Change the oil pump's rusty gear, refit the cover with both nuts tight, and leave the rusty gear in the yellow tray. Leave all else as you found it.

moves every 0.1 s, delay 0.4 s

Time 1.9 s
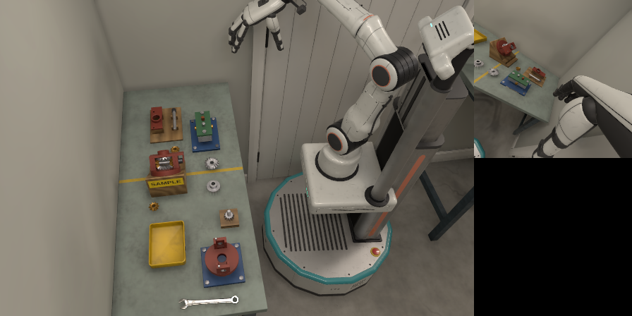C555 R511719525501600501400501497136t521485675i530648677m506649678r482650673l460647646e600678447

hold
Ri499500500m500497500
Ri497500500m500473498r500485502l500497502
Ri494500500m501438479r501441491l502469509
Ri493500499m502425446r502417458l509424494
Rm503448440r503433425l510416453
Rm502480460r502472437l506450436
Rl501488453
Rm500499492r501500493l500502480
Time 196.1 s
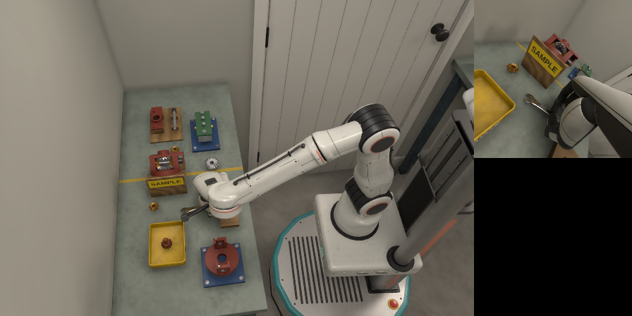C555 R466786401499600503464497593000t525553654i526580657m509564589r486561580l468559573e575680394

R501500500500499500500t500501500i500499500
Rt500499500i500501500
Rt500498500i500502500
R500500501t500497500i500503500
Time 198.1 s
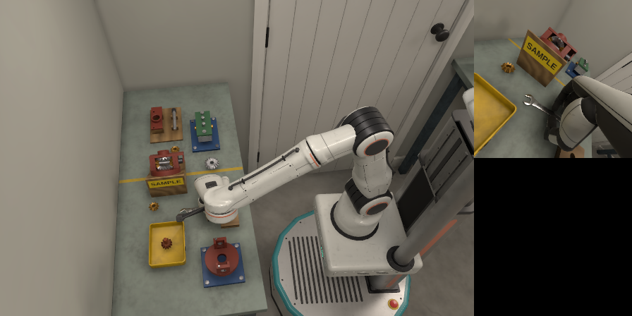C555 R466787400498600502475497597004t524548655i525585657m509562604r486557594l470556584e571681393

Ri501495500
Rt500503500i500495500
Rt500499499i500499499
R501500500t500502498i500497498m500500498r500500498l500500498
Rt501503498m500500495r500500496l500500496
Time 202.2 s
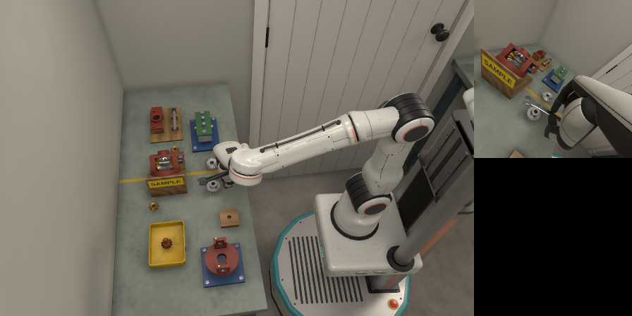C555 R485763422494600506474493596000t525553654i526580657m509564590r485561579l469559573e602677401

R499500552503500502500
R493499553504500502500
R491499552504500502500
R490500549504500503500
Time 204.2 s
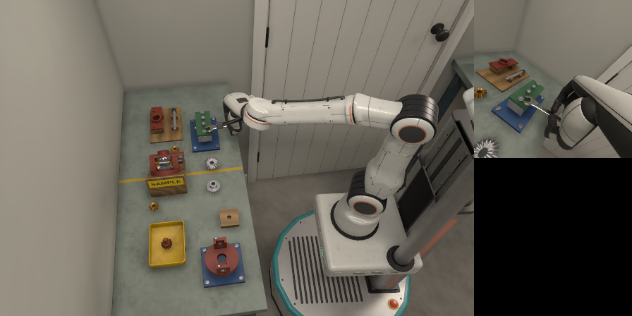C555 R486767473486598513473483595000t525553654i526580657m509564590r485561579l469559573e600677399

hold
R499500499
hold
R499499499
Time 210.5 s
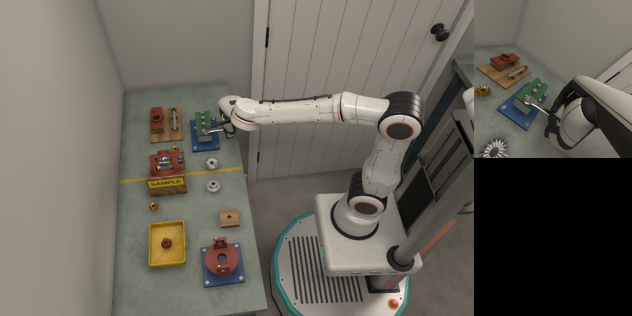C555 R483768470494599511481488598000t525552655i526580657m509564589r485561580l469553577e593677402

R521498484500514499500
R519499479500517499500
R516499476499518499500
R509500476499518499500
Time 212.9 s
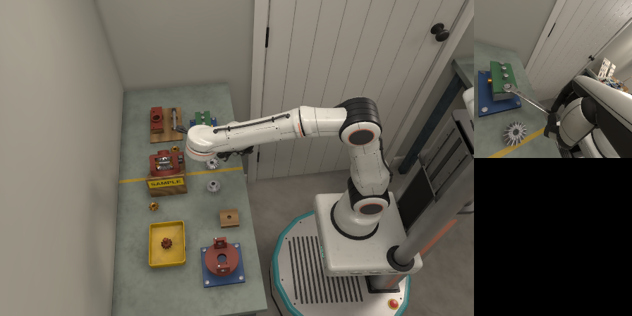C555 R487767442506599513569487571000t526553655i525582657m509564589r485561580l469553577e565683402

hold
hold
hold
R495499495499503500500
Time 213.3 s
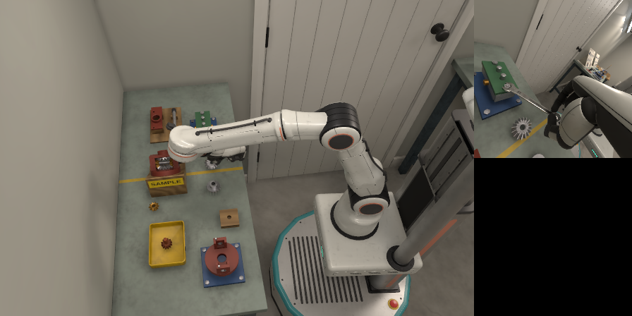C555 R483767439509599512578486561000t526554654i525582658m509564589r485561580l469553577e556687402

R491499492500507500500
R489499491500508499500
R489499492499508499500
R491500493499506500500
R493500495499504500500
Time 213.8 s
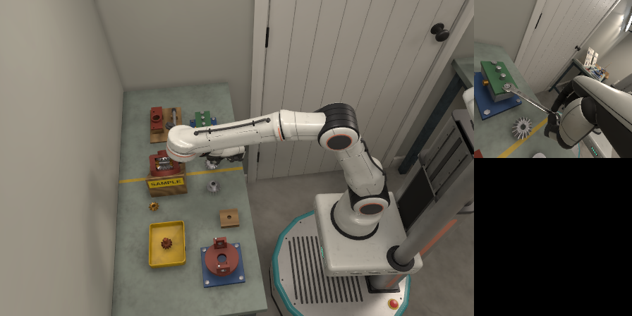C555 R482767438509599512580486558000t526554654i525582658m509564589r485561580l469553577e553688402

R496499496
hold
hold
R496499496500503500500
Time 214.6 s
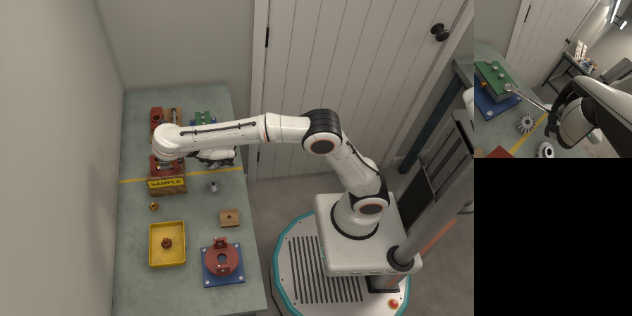C555 R478767436511599511587485547000t526554654i525583658m509564589r485561580l469553577e546693403

hold
hold
R500499499499498500500
R501500501499497500500
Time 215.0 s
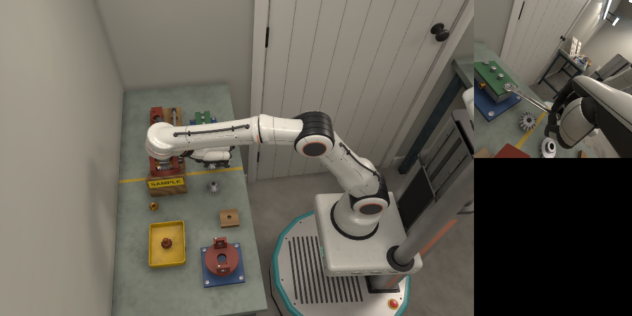C555 R476767434512599510590485540000t526554654i525583658m509564589r485561580l469553577e542696404

R500500505499497500500
R498499511499497501500
R496499517
R495500520499498501500
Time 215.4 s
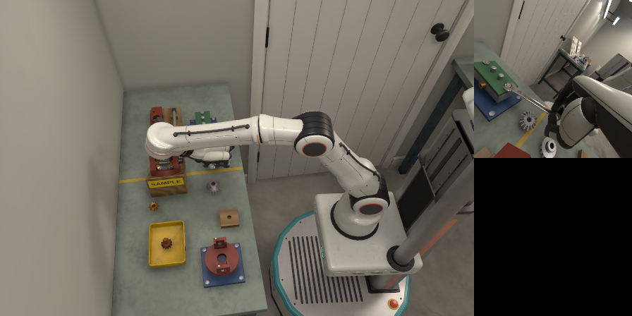C555 R476767435512599510590485541000t526554654i525582658m509564589r485561580l469553577e543695403

R494500520499497502500
R494499520
R494499520499498502500
R494500519499498502500
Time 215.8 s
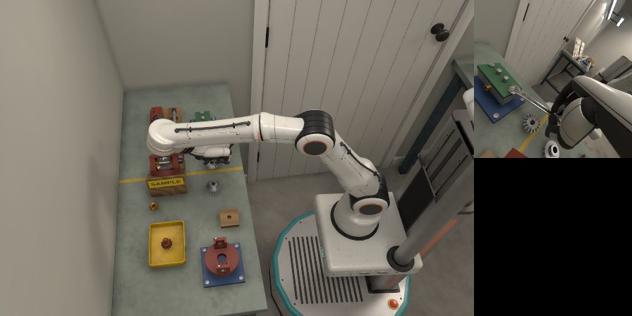C555 R475767440511599510589486544000t524554654i526581657m509564589r485561580l469553577e543696405

R495499518500497501500
R496499514
hold
hold
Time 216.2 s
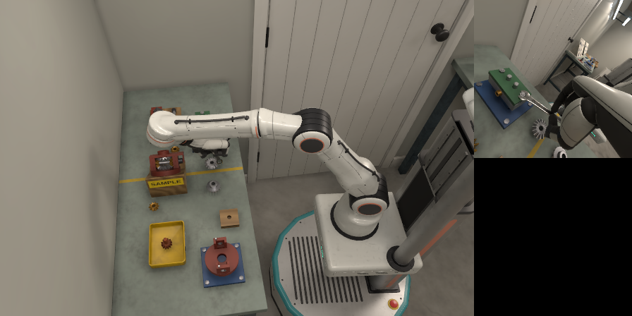C555 R472768447508599509588489546000t523553655i526580657m509564589r485561580l469553577e542696408

hold
Rt501502499i500498499m499498516r501496514l501502507
R501499502t502505498i501496498m500498513r501497510l501503505
R502499501t502506497i501494497m500500503r500500502l501503500
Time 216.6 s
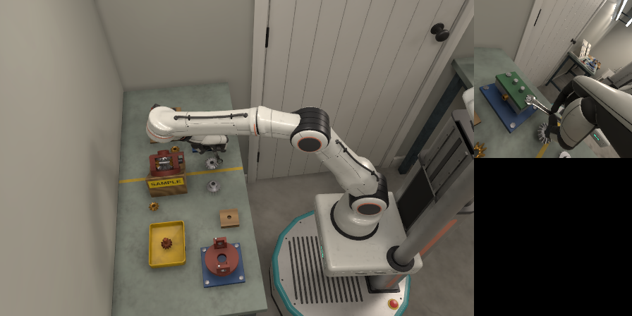C555 R471768450508599509587489547000t523553655i526580657m509564589r485561580l469553577e541697409

R503499499m500500496r500500496l502501496
R504498497m500500496r500501496l501501497
R505498496m500500496r500501496l501501497
R504496496
R503493497m500500496r499501496l500501497
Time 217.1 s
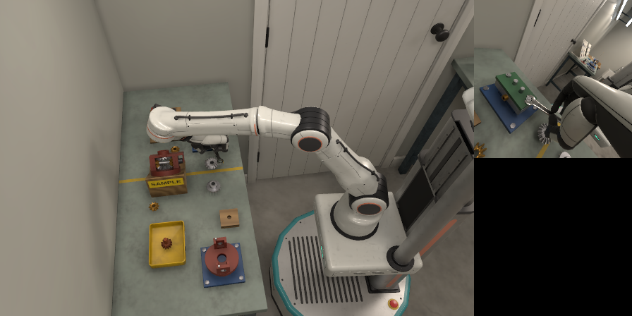C555 R471768450508599509587489548000t523553655i526580657m509562598r486558587l470556580e542697408

R502490498m500501496l500501497
R502487498
R502485498m500501498r500502498l500501498
R501485499
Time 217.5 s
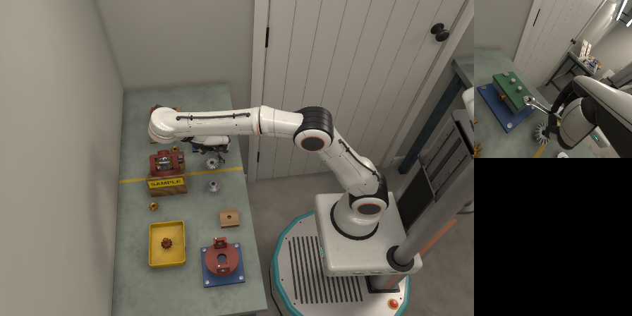C555 R473766448508599509587489548000t524553655i526580657m509562594r486559583l470557576e543695408

R501490500
hold
hold
hold
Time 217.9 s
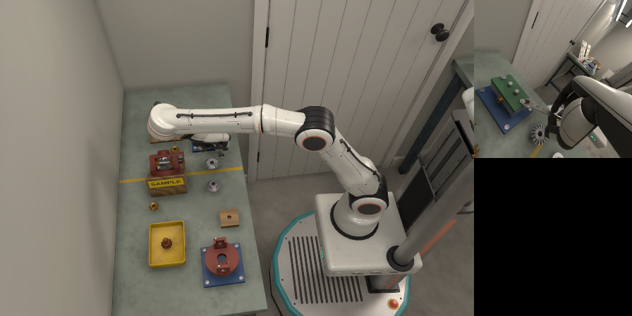C555 R473761448508599509587489548000t525553655i526580657m509563590r486560580l469559573e544695407

hold
hold
R502499501
Rt499506498
hold
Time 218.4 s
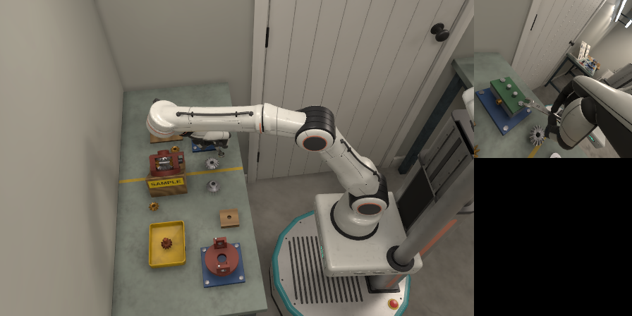C555 R473760448508599509587489548000t525553655i526580657m509564589r486561579l469559572e544695407

hold
R500490503500496501500
R501484507500492501500
R501487514501485501500
R500496521501479501500
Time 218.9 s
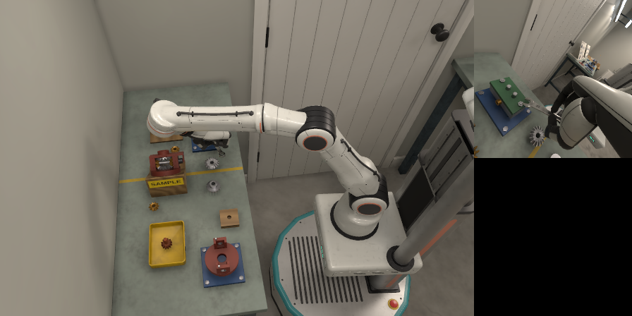C555 R473760448508599509587489548000t524553655i526580657m509564589r486561579l469559572e544695408

R500500524502475501500
R500501525502473502500
R500501525502473503500
R500501526502473503500
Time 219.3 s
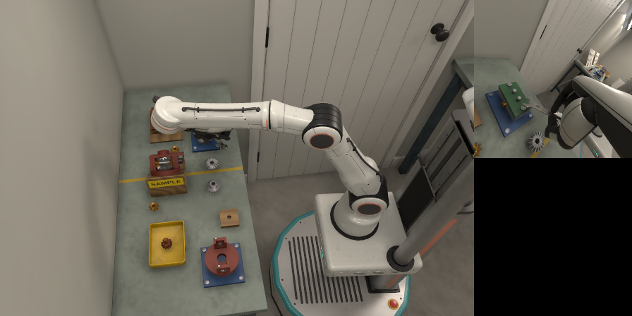C555 R473755454505599511575489565000t524553655i526580657m509564589r486561579l469559572e550690407

R500501526502473503500
R500501526502473503500
R500501526502473503500
R500502526502473503500
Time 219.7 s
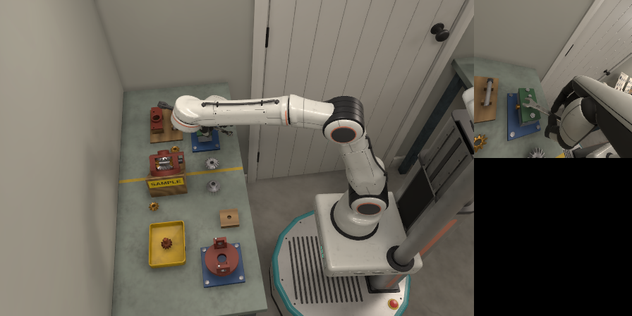C555 R472757465499599513543489589000t524553655i526580657m509564589r486561579l469559572e564683406

R500502526502472503500
R500501526501472503500
R500501526501473503500
R500501526501474503500
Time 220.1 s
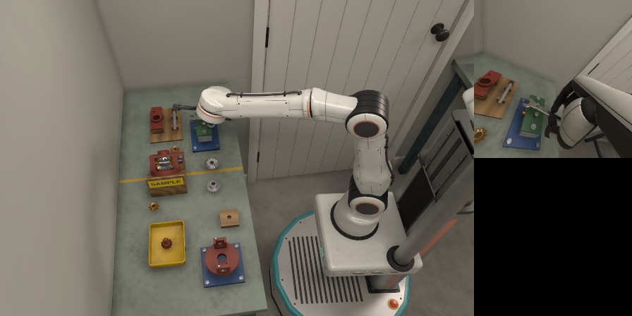C555 R471758476491599512505488599000t524553655i526580657m509564589r486561579l469559572e577679406

R500500523500477504500
R500500521500481504500
R500500519500483503500
R500500517500484502500
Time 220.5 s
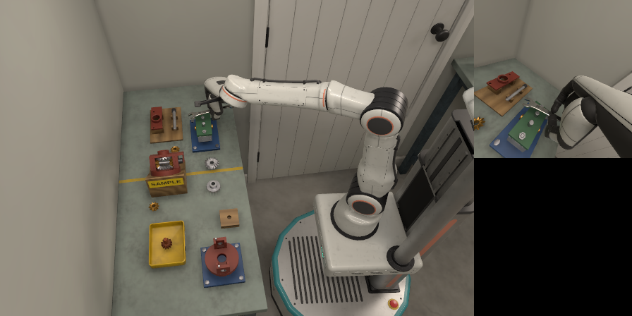C555 R470759487485599507464488593000t524553655i526580657m509564589r486561579l469559572e585678407

R500500516500485502500
R500500516500485503500
R500500516500486503500
R500500516500485502500
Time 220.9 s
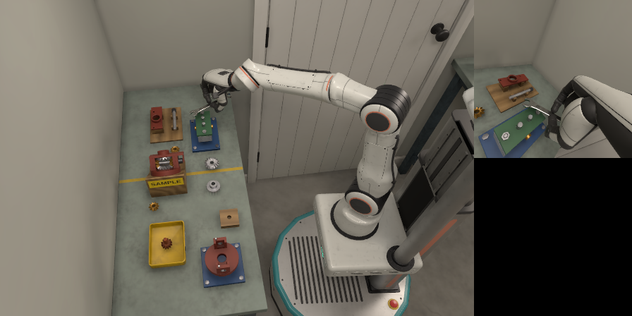C555 R469760495482598501441488580000t524553655i526580657m509564589r486561579l469559572e585678410

R499501516500484502500
R499501517500484502500
R499501519499481502500
R498502522499478503500
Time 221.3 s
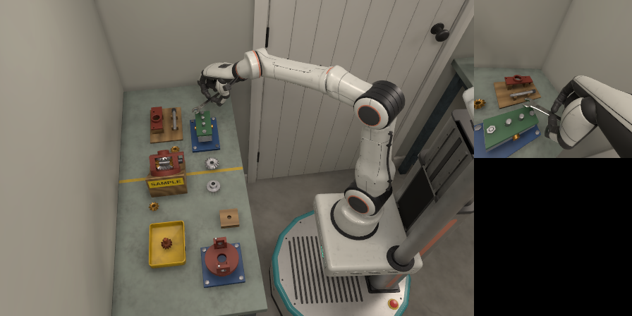C555 R469760501480598497424487564000t524553655i526580657m509564589r486561579l469559572e582679415

R499506519499481503500
R500510511499489502500
R500507505499495501500
hold
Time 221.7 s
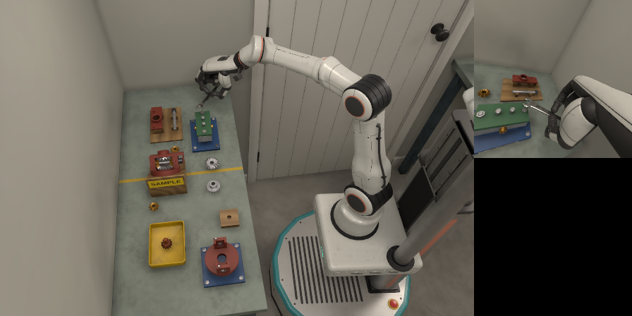C555 R468761510480598491409485540000t524553655i526580657m509564589r486561579l469559572e576684427

R501499499500500501500
hold
hold
hold
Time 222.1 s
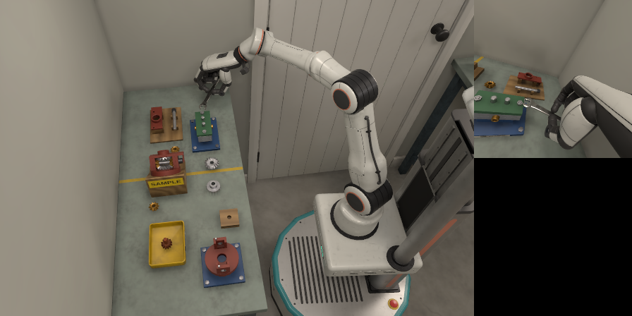C555 R468765513480597487406485530000t524553655i526580657m509564589r486561579l469559572e573687434

hold
hold
R500499498
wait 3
R500502499498500498500
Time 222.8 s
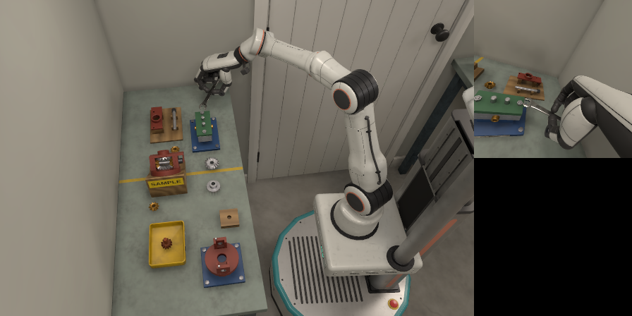C555 R468765513479597488406484530000t524553655i526580657m509564589r486561579l469559572e573687434

R500506499497500496500
R500509499497500497500
R500509499498500498500
R501506499
hold
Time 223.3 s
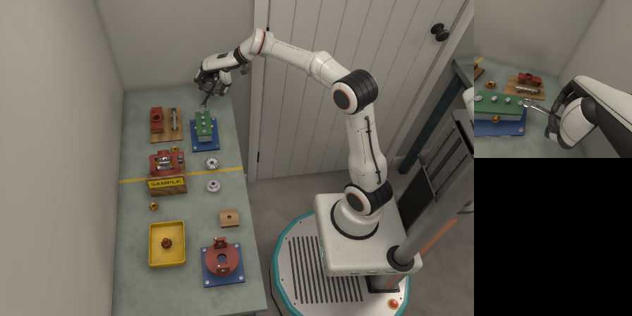C555 R467766512481597486406486530000t524553655i526580657m509564589r486561579l469559572e572688435

hold
hold
hold
R500499499501499500500
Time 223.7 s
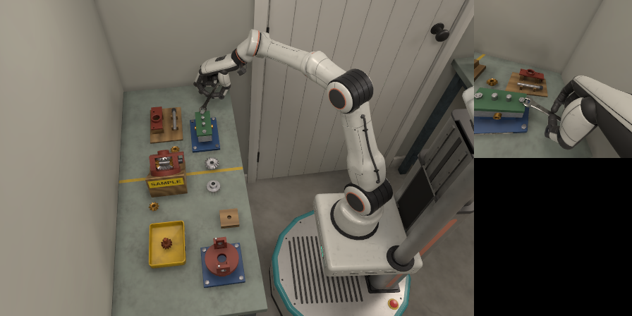C555 R467769512484597483405490531000t524553655i526580657m509564589r486561579l469559572e571689436

R500499498
R500499498500499500500
R498499498500498500500
R495499499500497500500
R491499500500492500500
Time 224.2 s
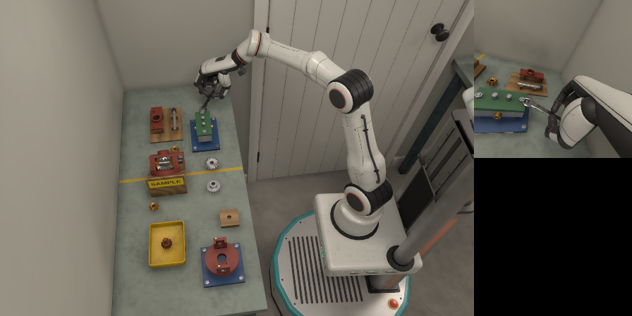C555 R467769512484597484405490530000t524553655i526580657m509564589r486561579l469559572e571689436

R489499501500487500500
R488499501499485500500
R489499500499485500500
R491499499500487501500
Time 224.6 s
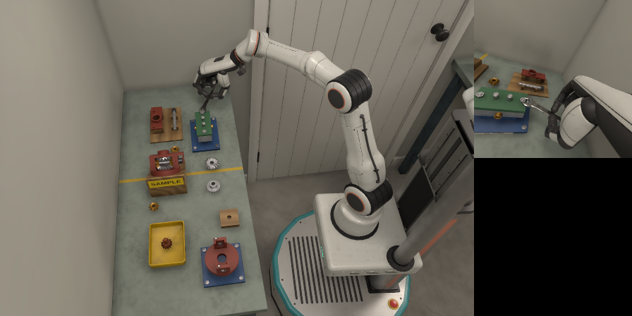C555 R466769512485598484404490526000t524553655i526580657m509564589r486561579l469559572e568691439

R493498498500489501500
R496498497500492501500
R498499497500496500500
hold
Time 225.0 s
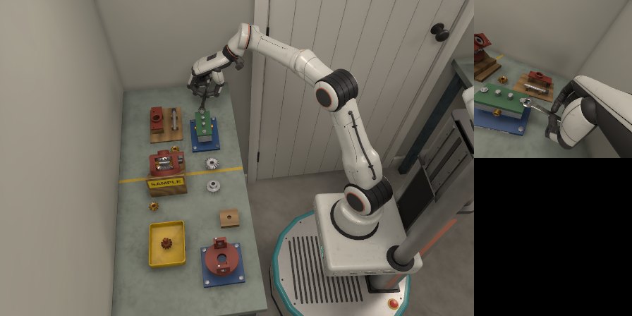C555 R461769512490598480401490504000t523553655i526581657m509564589r486561579l469559572e562699447

hold
hold
hold
hold
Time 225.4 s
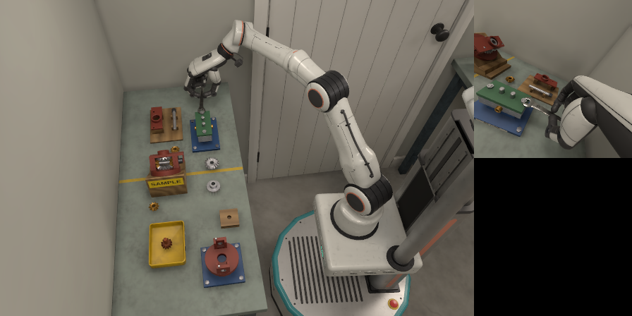C555 R459770511492598480401490494000t524553655i526580657m509564589r486561579l469559572e559702450

R501498499
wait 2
R502497498500501500500
R502497497500502500500
R502498496
R502499496
R502499496
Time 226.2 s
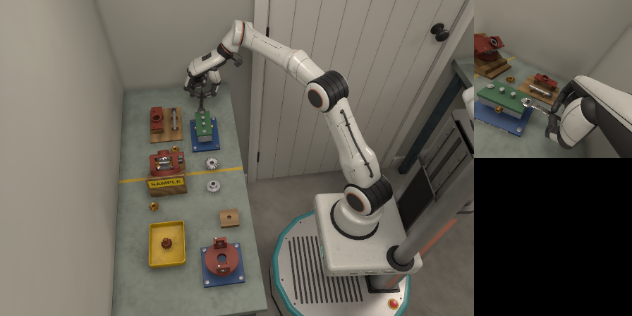C555 R459769511492597479401490494000t524553655i526580657m509564589r486561579l469559572e560702449

R502498496
hold
hold
hold
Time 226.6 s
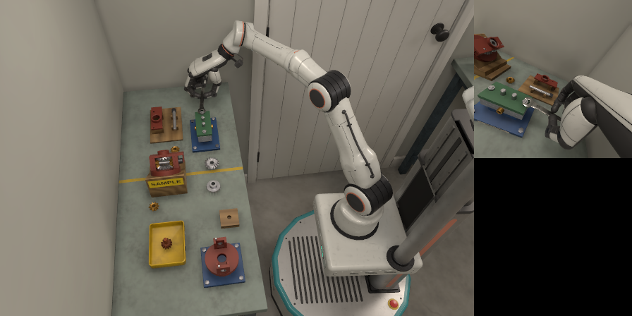C555 R460769510491597479401490496000t523553655i526581657m509564589r486561579l469559572e561700448

R500499504500499500500
R498499509
R498499509500499500500
R499497505
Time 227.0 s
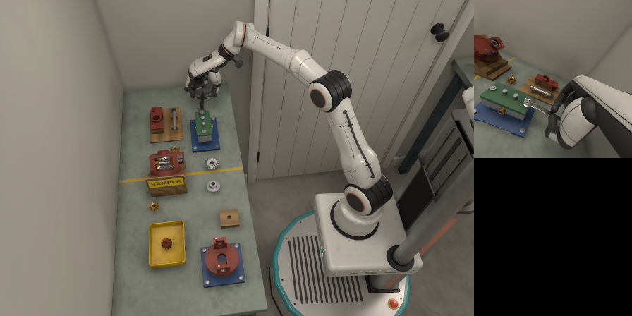C555 R460769510491597479401490496000t523553655i526580657m509564589r486561579l469559572e561700448

R501493502
R502491500500502501500
R509490499500510501500
R518491499500519500500
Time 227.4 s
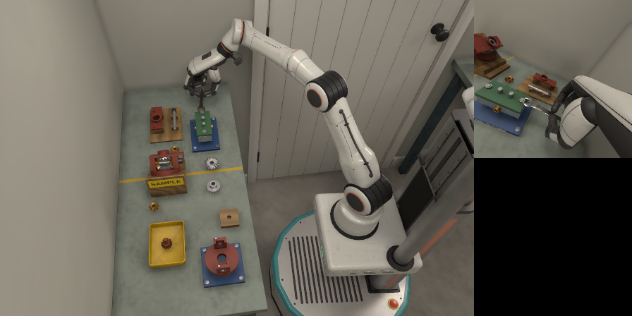C555 R459769513492597479401490494000t524553655i526580657m509564589r486561579l469559572e559703451

R522493497500524500500
R520496495501523500500
R513498496501514500500
hold
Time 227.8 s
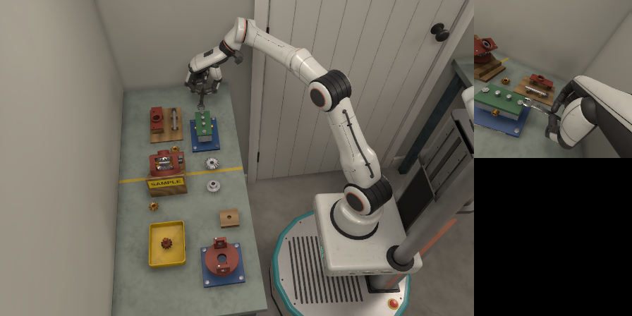C555 R462765513488597480401490509000t524553655i526580657m509564589r486561579l469559572e564696445

hold
R500499499
hold
R501502499501499498500
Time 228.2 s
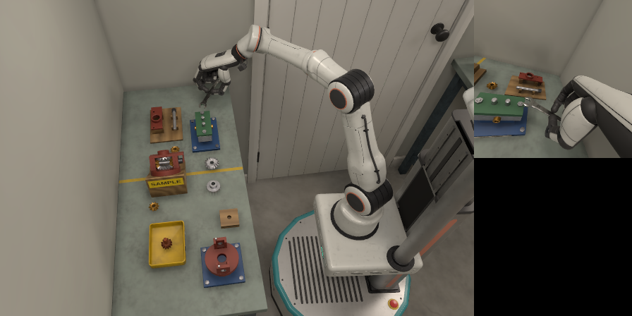C555 R467765513484597484405489530000t524553655i526580657m509564589r486561579l469559572e571688436

R500506499502498497500
R500508499
R500508499501499499500
R501505498
